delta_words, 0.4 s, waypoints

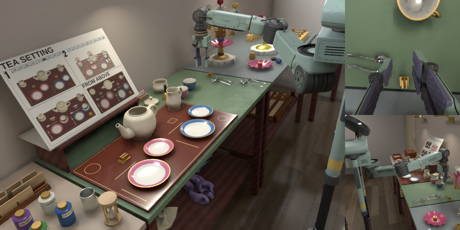R 111 530 1484, 0 100 -1, -85 0 52, 33. Base. Camera 643, -4 49 87, 100 9 0

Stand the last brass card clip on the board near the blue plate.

R right 51 down 42 away 91 tipaway 1 ccw 1 B500500500
